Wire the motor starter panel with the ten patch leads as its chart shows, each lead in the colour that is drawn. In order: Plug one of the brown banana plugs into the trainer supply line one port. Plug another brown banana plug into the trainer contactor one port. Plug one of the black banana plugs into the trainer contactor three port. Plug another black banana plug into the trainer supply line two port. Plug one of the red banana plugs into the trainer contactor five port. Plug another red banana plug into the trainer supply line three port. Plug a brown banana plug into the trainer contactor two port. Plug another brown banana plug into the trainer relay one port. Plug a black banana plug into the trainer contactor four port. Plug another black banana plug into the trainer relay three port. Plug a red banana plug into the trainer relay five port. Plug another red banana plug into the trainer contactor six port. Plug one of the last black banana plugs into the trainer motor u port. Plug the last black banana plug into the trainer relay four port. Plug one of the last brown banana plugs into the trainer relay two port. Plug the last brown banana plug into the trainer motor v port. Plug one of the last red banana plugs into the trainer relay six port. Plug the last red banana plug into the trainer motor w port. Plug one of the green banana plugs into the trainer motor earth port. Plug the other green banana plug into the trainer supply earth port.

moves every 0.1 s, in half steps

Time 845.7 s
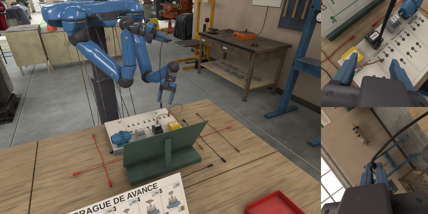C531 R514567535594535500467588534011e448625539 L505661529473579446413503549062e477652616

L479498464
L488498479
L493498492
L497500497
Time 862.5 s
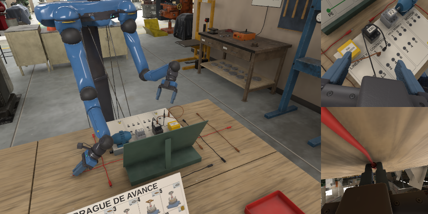C531 R387711438427561469539500408011e397639519 L506663537470579447413499549094e472650619

R501498502
R502482501499500498500
R502464499499504496500
R493456498500522485500
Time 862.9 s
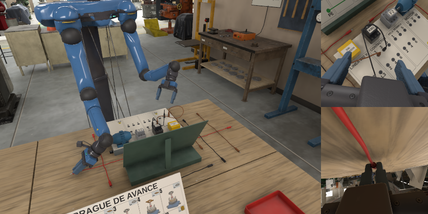C531 R388707438428563470538500408011e395641521 L506663537470579447413499549094e472650619

R484456494500538473500
R480466489500546465500
R478476488501550460500
R480476483501550460500
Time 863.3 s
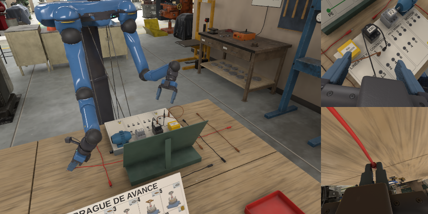C531 R384700436440580492505494400011e391637514 L506663537470579447413499549094e472650619

R484472480499550461500
R490466480499550461500
R495458476497550459500
R500452473495550460500
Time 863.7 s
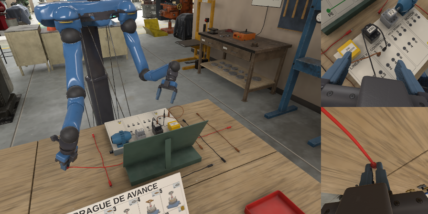C531 R381692431468594509465497406011e384630504 L506663537470579447413499549094e472650619

R506444469495550460500
R513434467495550460500
R519426465493550460500
R527416465492548459500
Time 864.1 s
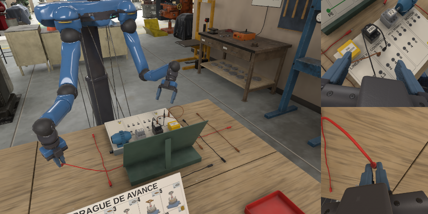C531 R384678424502599510433509427011e376624498 L506663537470579447413499549094e472650619

R536406467492548459500
R546394472494546456500
R555388480494544456500
R564388492494540458500
